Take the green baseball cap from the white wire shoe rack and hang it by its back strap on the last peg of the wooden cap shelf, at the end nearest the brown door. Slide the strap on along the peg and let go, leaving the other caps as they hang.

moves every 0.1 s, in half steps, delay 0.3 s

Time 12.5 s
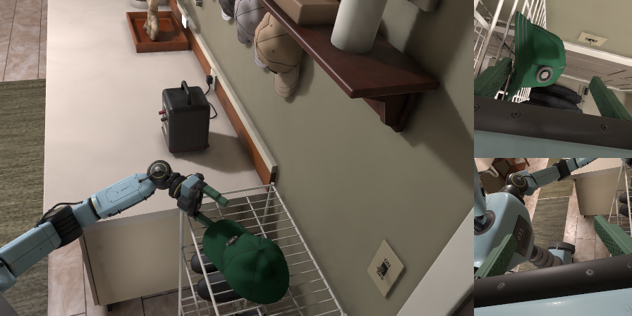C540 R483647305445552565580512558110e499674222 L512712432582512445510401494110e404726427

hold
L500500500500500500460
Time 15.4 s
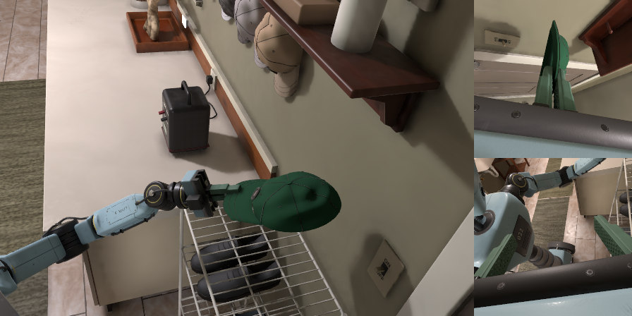C540 R483647305445552565580512558110e499674222 L518667418587455481459411521005e405729425

L491482501495488499500e460388545
L487488513493486500500e469422526
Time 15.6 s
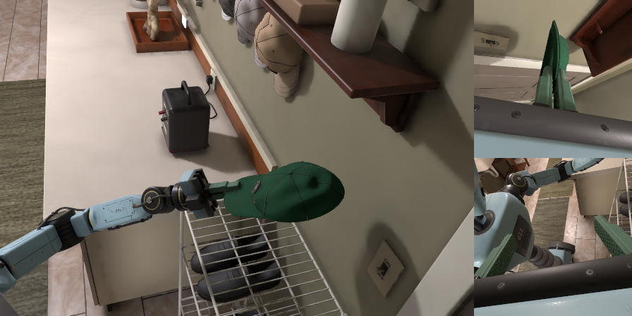C540 R483647305445552565580512558110e499674222 L517664416587453484457412522005e403723428

L489482502495486499500e488450512
L487468494495478496500e500456507
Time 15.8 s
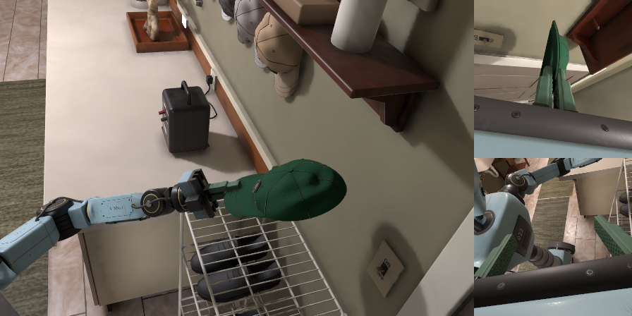C540 R483647305445552565580512558110e499674222 L516661415587451489454414521005e398711434

L482458490497468495500
L480460491499464491500
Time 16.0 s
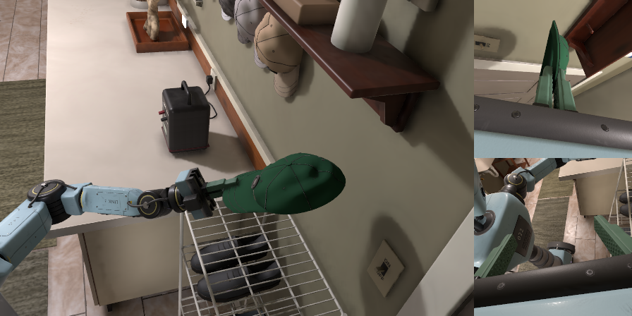C540 R483647305445552565580512558110e499674222 L515660415587451492453414521005e397705435

L483470494502466487500
L487478498503470482500
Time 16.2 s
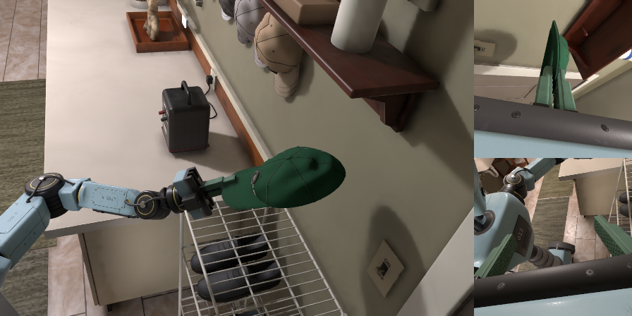C540 R483647305445552565580512558110e499674222 L513654414586449504449416516005e397701435

L490480499503470477500
L491484501502472476500
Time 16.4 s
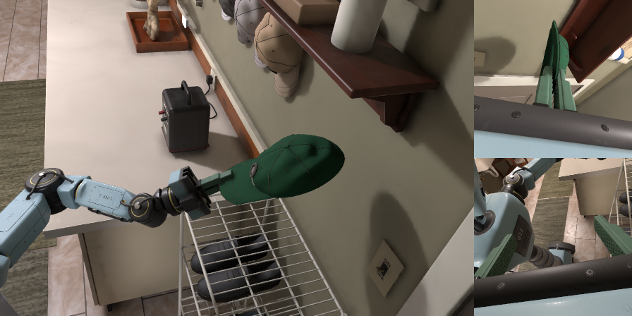C540 R483647305445552565580512558110e499674222 L511651413582445515444418509005e400700435

L492490502503474475500e546516484
L493494504504474472500
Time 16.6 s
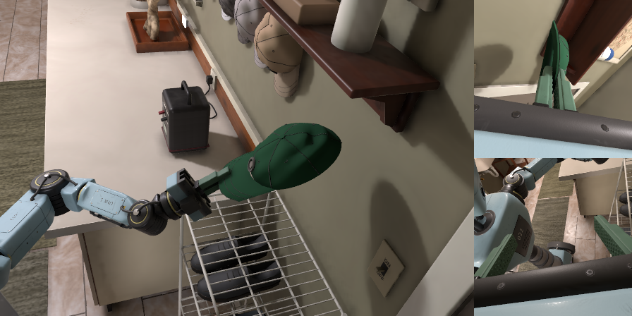C540 R483647305445552565580512558110e499674222 L510649413575439523437423502005e404702434

L496496505504476472500
L500494504504478472500
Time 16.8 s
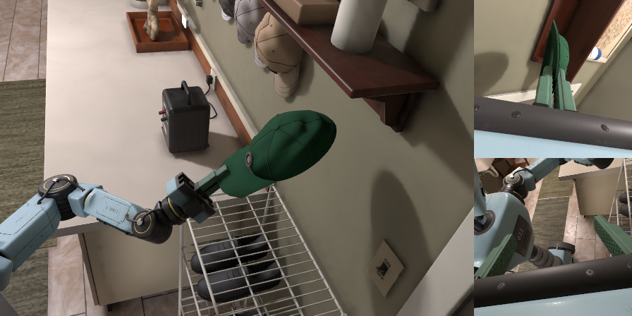C540 R483647305445552565580512558110e499674222 L509648413567432530430429494005e409704432

L506490506503478470500
L520482509502482468500
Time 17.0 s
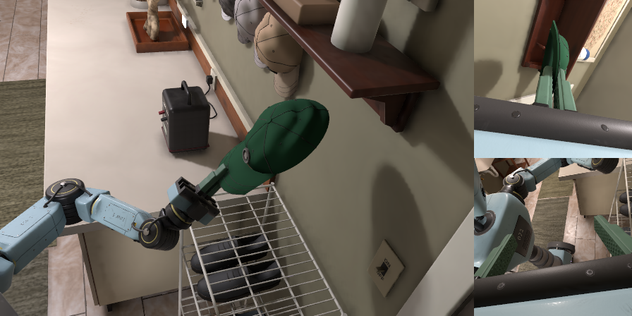C540 R483647305445552565580512558110e499674222 L509648414559426534425435488005e414707430

L531474512505486469500
L535474512507492477500
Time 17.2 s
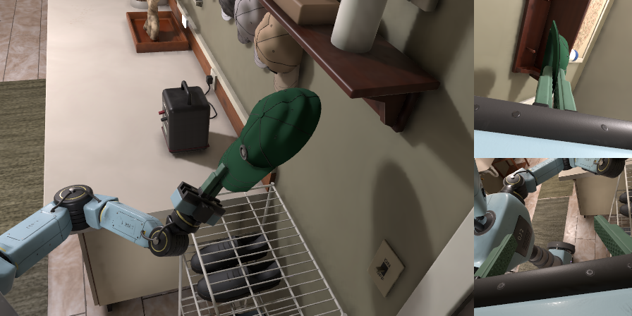C540 R483647305445552565580512558110e499674222 L509646415544419538419446479005e420709427

L530480510505496485500
L516488507500498493500
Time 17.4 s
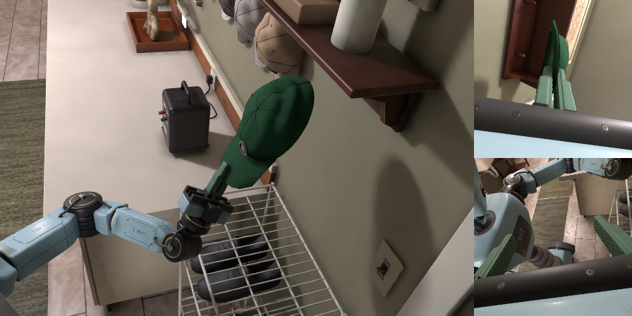C540 R483647305445552565580512558110e499674222 L512645416535415539415454475005e427709423

hold
L500498500500500500500
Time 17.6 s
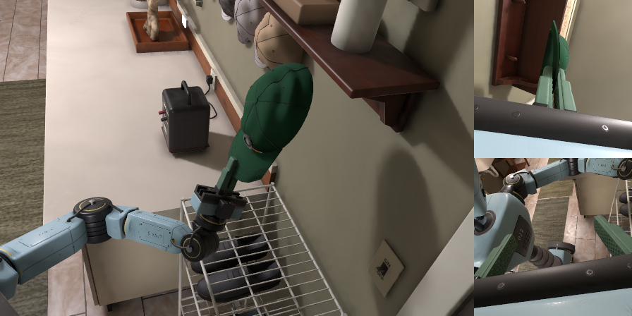C540 R483647305445552565580512558110e499674222 L515642417527411537412461472005e432708420

hold
L504500500
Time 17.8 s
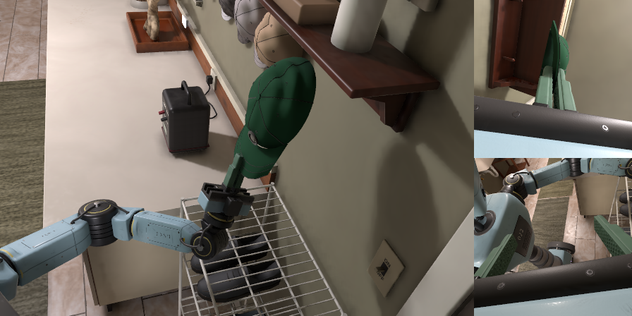C540 R483647305445552565580512558110e499674222 L517641418525411538412463471005e433708419

L520502498501500502500
L536504494500498504500
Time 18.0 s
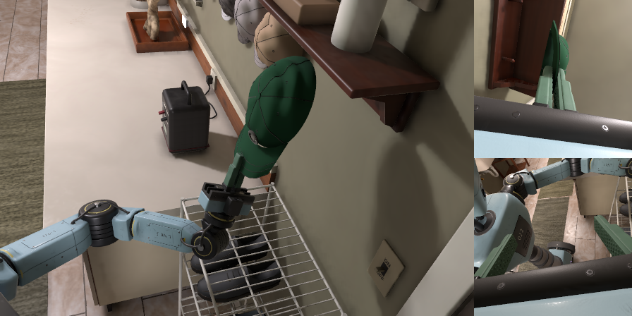C540 R483647305445552565580512558110e499674222 L517641418525411538412463471005e433708419

L554506493500498504500
L565506491501498506500e543486463
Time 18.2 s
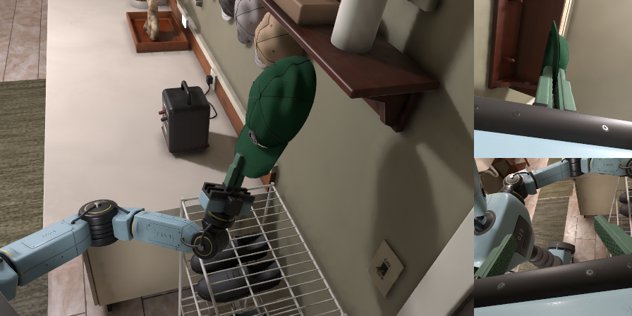C540 R483647305445552565580512558110e499674222 L517641418525411538412463471005e434708418

L567504495e545478459
L562504502500498504500
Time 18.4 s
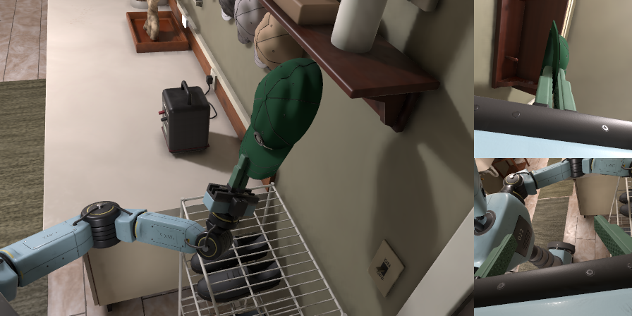C540 R483647305445552565580512558110e499674222 L522642417527411538413461470005e438707415

L556504511
L551502516
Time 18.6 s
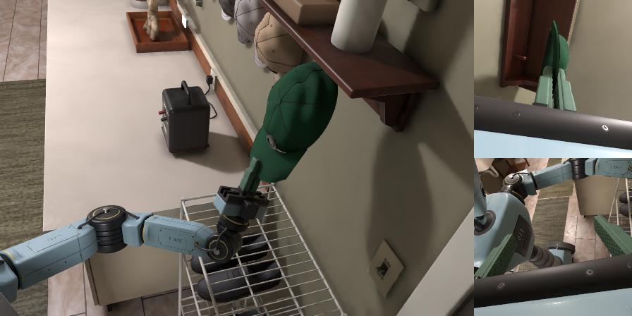C540 R483647305445552565580512558110e499674222 L529642416528412537414460469005e443705410

L544500515
L540502513500500500500
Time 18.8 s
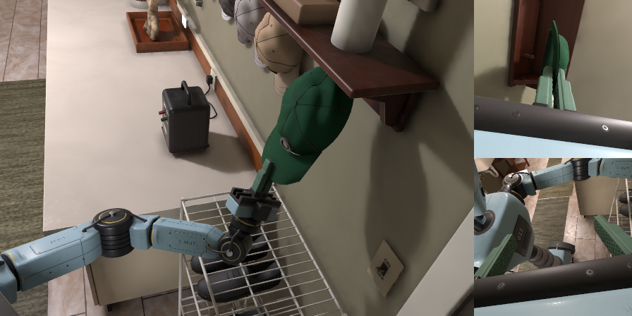C540 R483647305445552565580512558110e499674222 L537643417529412537415458469005e448703406

L532504511
L523506507
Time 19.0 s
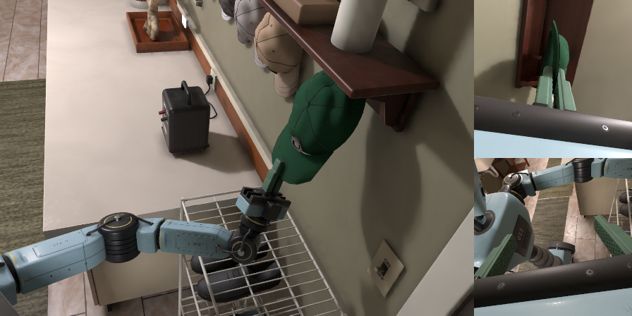C540 R483647305445552565580512558110e499674222 L541643418529412537415458469005e452701401

L512512504
L505516501
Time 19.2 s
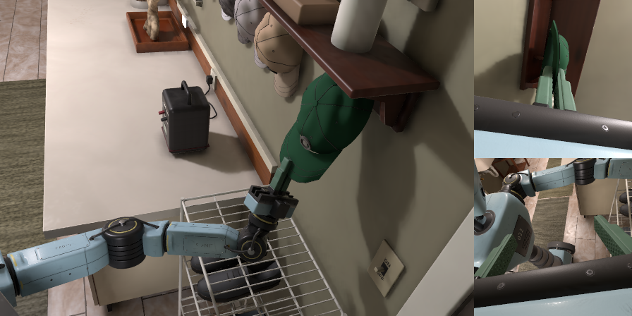C540 R483647305445552565580512558110e499674222 L546644420529412537415458469005e455698395

L501516502
L500512500
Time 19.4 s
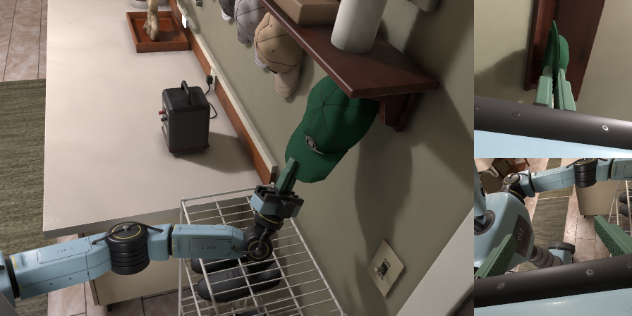C540 R483647305445552565580512558110e499674222 L548645420530412538415458469005e457698392

L500508500
hold
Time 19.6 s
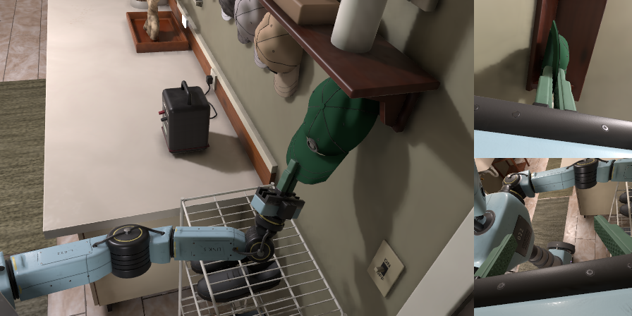C540 R483647305445552565580512558110e499674222 L548647421530412538415458469005e457698392

L500500500
hold
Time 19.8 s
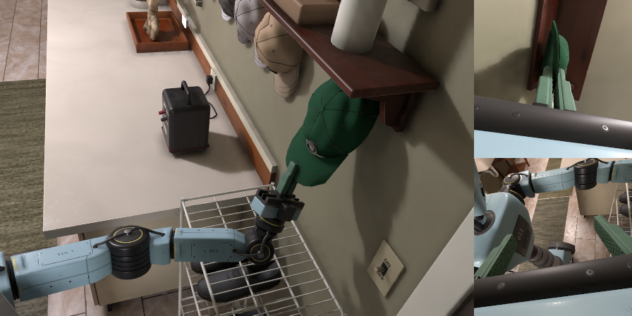C540 R483647305445552565580512558110e499674222 L548648421530412538415458469005e457699392

L500500500500500500540
L500502500500500500540
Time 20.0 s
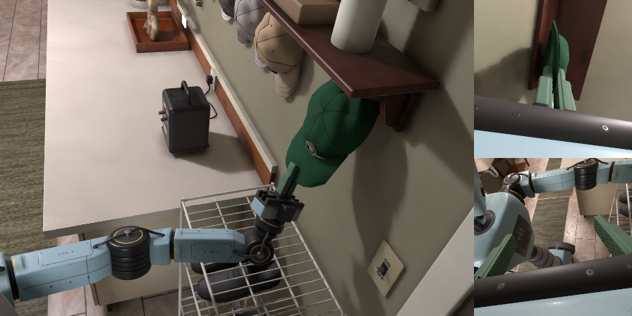C540 R483647305445552565580512558110e499674222 L548648421530412538415458469005e457699392

L500502500500500500540
L500502500500500500540
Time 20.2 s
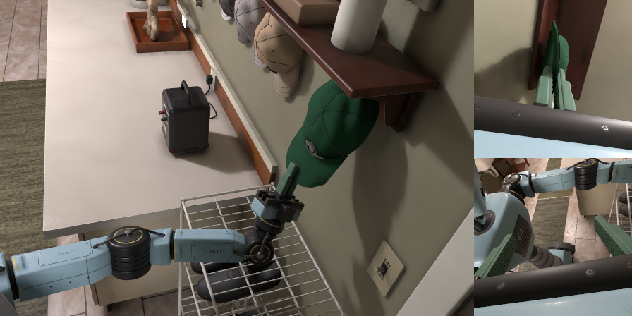C540 R483647305445552565580512558110e499674222 L548648421530412538415458469020e457699392

L500500500500500500540
L500500500500500500540
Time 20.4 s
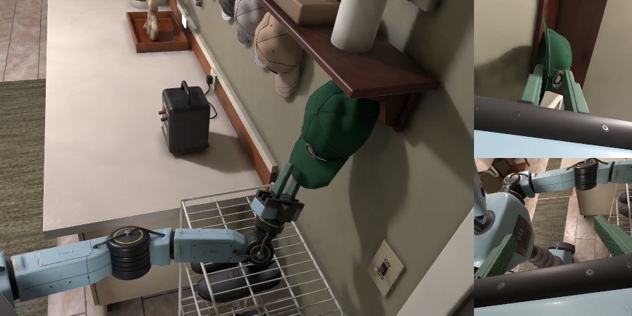C540 R483647305445552565580512558110e499674222 L548648421530412538415458469049e457699392

L503500501500500500540
L509500504497500507500
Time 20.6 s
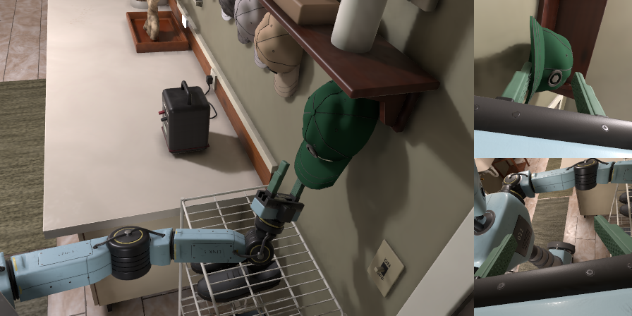C540 R483647305445552565580512558110e499674222 L548648421530412538415458469078e457699391

L517498506495500515500
L522500510494500517500
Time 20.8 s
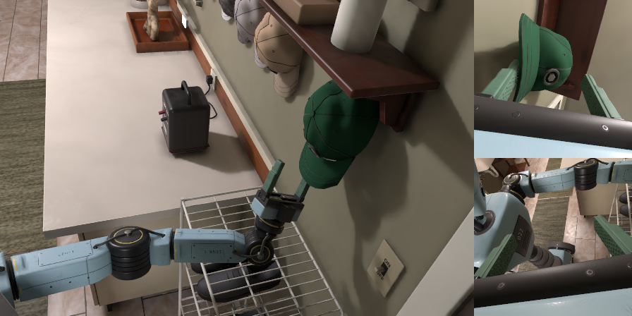C540 R483647305445552565580512558110e499674222 L548648421530412538415458469106e457699391

L527502510495500519500
L530502510494500520500
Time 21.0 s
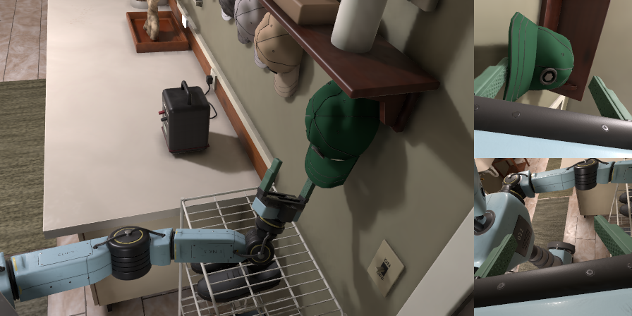C540 R483647305445552565580512558110e499674222 L550648421535415540418452470110e457699393

L530504510494500520500
L527506510492500519500
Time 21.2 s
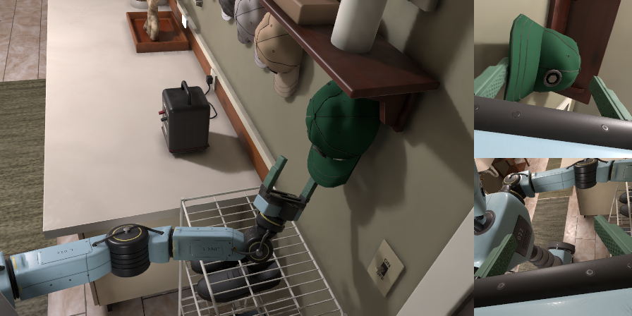C540 R483647305445552565580512558110e499674222 L553648422540418541420447471110e456699393

L522508510493500516500
L517510506495500515500
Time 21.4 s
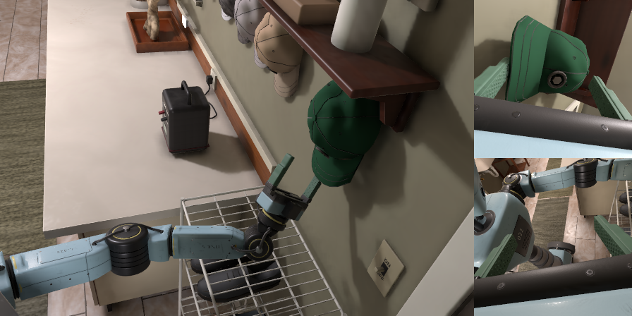C540 R483647305445552565580512558110e499674222 L556649423546422543424441472110e456698394

L514514503496500512500
L509518504496500509500
